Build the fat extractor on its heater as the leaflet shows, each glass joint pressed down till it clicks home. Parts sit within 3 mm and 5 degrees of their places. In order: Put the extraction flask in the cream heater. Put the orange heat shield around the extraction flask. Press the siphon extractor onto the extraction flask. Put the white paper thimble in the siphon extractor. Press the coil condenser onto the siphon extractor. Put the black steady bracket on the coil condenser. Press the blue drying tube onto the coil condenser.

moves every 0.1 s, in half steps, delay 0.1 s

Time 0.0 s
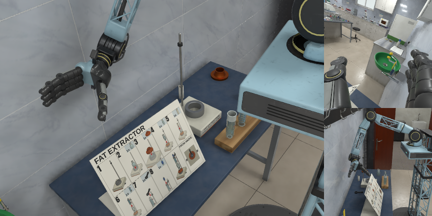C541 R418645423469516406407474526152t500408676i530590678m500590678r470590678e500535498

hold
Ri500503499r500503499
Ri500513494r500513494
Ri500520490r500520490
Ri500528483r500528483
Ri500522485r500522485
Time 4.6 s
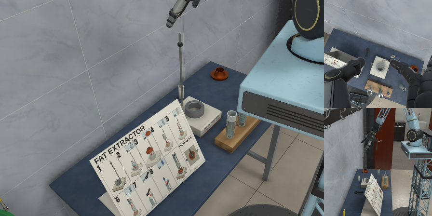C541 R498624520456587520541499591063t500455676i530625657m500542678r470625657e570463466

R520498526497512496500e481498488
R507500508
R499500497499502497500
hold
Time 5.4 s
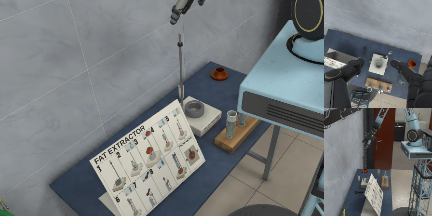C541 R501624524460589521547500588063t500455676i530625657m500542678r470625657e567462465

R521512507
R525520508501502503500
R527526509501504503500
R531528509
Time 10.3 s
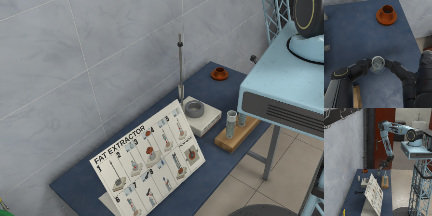C541 R583737558466579551583500556022t500476675i530609669m500522677r470609669e581571541

R500488500i500501499r500501499
R500478500
R500468500
R500464500e504462497
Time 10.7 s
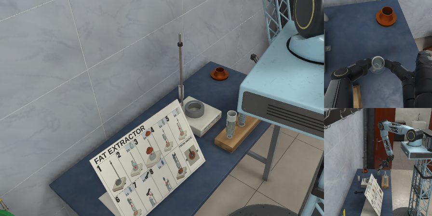C541 R583735558466579551583500556022t500476675i530604673m500522677r470604673e581568540

R500464500e502464496
R501470498e502472496
R498482499e496480498
Re500490500
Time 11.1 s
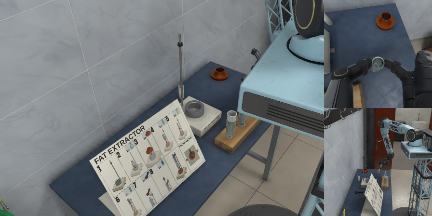C541 R583728558466579551583500556022t500476675i530603673m500522677r470603673e581561540

hold
hold
R495488497
R486478493500498500500
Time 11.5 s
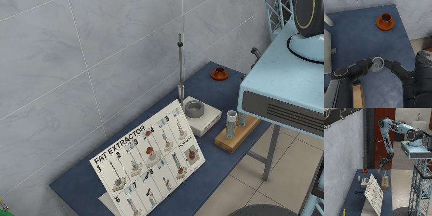C541 R583727558466579551583500556022t500476675i530603673m500522677r470603673e581560540

R469470486501494498500
R450470474501490498500
R431466464500486500500e455464491
R415462459500480500500e448462487
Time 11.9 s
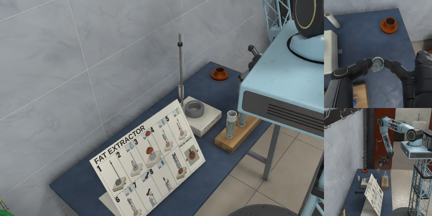C541 R577722555465579550581499559022t500476675i530603673m500522677r470603673e575555539

R410462456500478500500e438462484
R410466456500476500500e435466482
R412472457500476500500e439468482
R415474459501476498500e445472481
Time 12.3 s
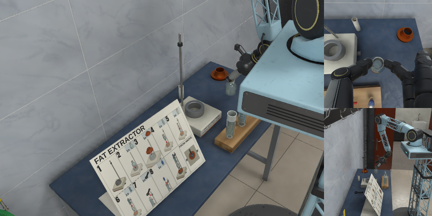C541 R561715547459579545573499569022t500476675i530603673m500522677r470603673e563548535

R417478460501476498500
R417482460500478500500
R415486459500478500500
R415490456500478500500
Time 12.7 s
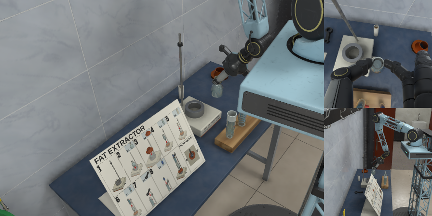C541 R541709537452580537558497581022t500476675i530603673m500522677r470603673e550543531

R414492458500480500500e443490475
R417496460500482500500e449492476
R433498468500486500500e455496479
R452502475500492500500e465502484
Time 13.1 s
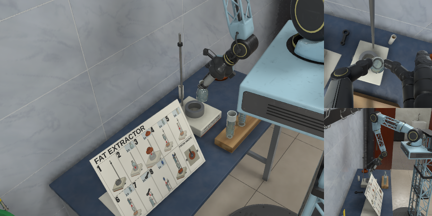C541 R525708529448580531547497588022t500476675i530603673m500522677r470603673e537540526

R473514486500496500500
R489524495
R498518499
R500508500
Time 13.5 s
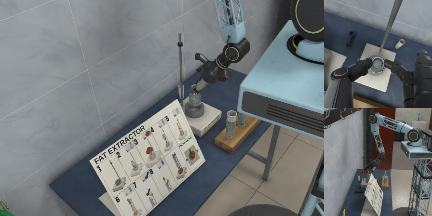C541 R516710524447580528542497591022t500476675i530603673m500522677r470603673e532543524

hold
hold
R499508497
R498518495
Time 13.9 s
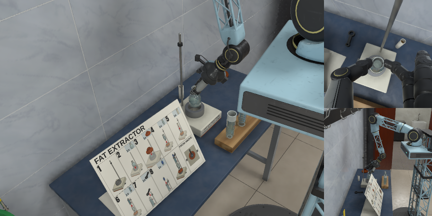C541 R516712524447580528542497591022t500476675i530603673m500522677r470603673e532544524

R497526496
R498528499
R500526500
R501524498
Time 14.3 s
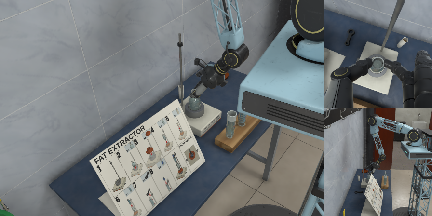C541 R516716524446580527542497591022t500476675i530603673m500522677r470603673e530549525

R501522498e504524506
R500518500
R502516501
R500514500
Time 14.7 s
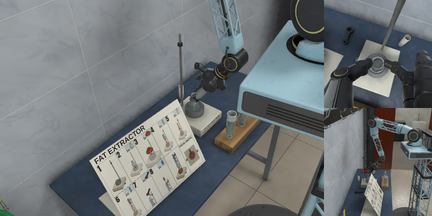C541 R516721524446580528542497591022t500476675i530603673m500522677r470603673e530554526

R500508500
R500502500
hold
hold
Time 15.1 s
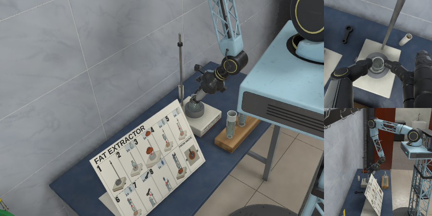C541 R516723524447580528542497591022t500476675i530603673m500522677r470603673e530556526

R500502500
R500504500
hold
R500504500
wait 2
R500502500t500513496i500502499m500479492r500502499
R500500500t500501500i500501500m500499500r500501500
Rt500499500m500501500
hold
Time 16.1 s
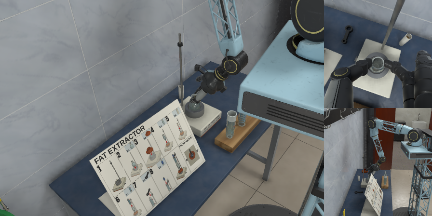C541 R516723524446580528542497591024t500475675i530604673m500522677r470604673e530556526

Rt500499500i500499501r500499501
Rt500499500i500500501m500501500r500500501
Rt500495500i500503498m500505500r500503498
R501498498t500489500i500511493m500510500r500511493
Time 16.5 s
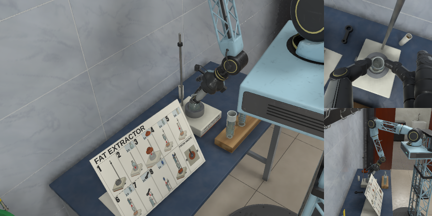C541 R516723524447580528542497591028t500473675i530604673m500525677r470604673e530556526

R505480498t500486500i500512491m500513500r500512491
R509460500t500486500i500518487m500513500r500518487
R515454510500502500500t500488500m500512500
R519464523500504500500t500488500i500511491m500511500r500511491e529460504
